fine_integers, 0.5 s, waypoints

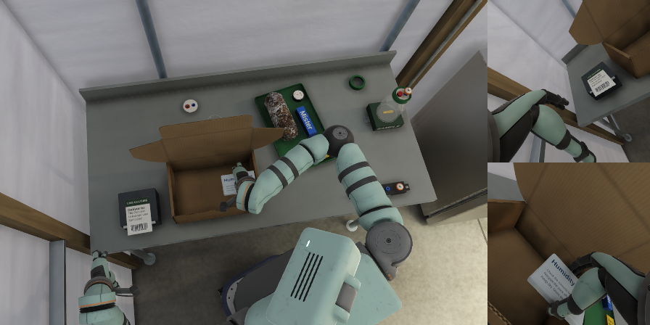R 434 -22 141, 0 -1 -100, 95 -30 1, 60, tips 13 4 105, 18 76 106, 4 77 105. L 360 414 200, 0 0 -100, -100 0 0, 81, tips 13 10 103, 18 -89 104, 3 -89 105. Base. Camera 135 170 1283, 29 -19 -94, -47 -88 4
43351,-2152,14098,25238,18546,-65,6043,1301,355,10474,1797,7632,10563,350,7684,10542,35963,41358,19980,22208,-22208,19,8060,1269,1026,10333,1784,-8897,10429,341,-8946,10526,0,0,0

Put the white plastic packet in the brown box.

46828,-1963,8388,25533,18321,4,4656,1366,1330,10473,1782,7011,10591,348,7353,10530,35935,41368,19973,22211,-22213,6,8060,1269,1024,10334,1784,-8896,10429,340,-8945,10527,12,1,6
